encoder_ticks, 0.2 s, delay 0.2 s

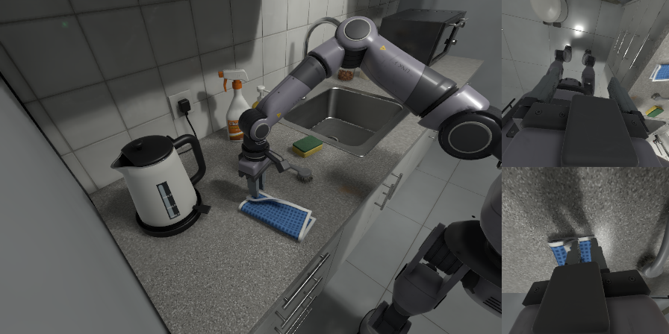R joints 11 116 -43 95 -64 60 -117, 285 -607 34, 1 0 -100, -97 -22 0, 22. L joints 124 -3 -86 79 -57 98 -95, 335 -65 268, 0 0 -100, 0 -100 0, 94. Torso joints 391. Camera 614 -258 517, -51 -57 -64, -72 69 -5
2170,3364,1562,3128,1321,2728,713,22,3455,2015,1071,2945,1398,3162,972,94,391

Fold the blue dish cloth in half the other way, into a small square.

2201,3430,1551,3154,1370,2753,770,44,3455,2014,1071,2945,1398,3162,972,94,391
